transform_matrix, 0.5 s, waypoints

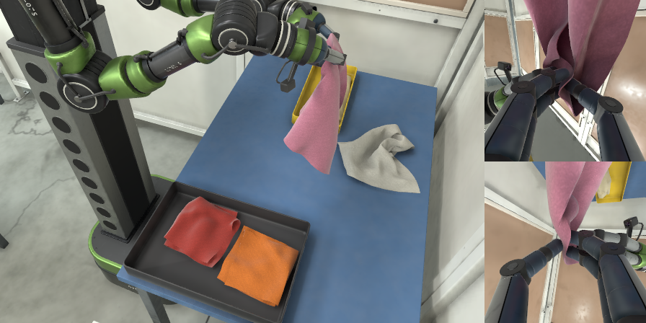R 597 -1 434, 37 72 -59, -93 30 -21, 0, tips 0 -11 145, 12 7 147, -12 6 146. L 582 46 420, 64 -77 -4, 77 64 1, 0, tips 0 5 146, 12 -3 148, -12 -3 147. Base. Camera 687 -691 892, -25 61 -75, 93 38 0
right matrix: -0.021 -0.930 0.366 0.597 -0.626 0.298 0.720 -0.001 -0.779 -0.214 -0.589 0.434; gripper: 0.000; thumb: 0.000 -0.011 0.145; index: 0.012 0.007 0.147; middle: -0.012 0.006 0.146
left matrix: -0.017 0.772 0.636 0.582 0.032 0.636 -0.771 0.046 -0.999 0.007 -0.036 0.420; gripper: 0.000; thumb: 0.000 0.005 0.146; index: 0.012 -0.003 0.148; middle: -0.012 -0.003 0.147
base: 0.000 0.000 0.000

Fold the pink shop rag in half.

right matrix: -0.022 -0.930 0.366 0.602 -0.626 0.298 0.720 -0.004 -0.779 -0.214 -0.589 0.437; gripper: 0.037; thumb: 0.000 -0.028 0.145; index: 0.012 0.027 0.146; middle: -0.012 0.027 0.146
left thumb: 0.000 -0.019 0.131; index: 0.012 0.017 0.136; middle: -0.012 0.017 0.137
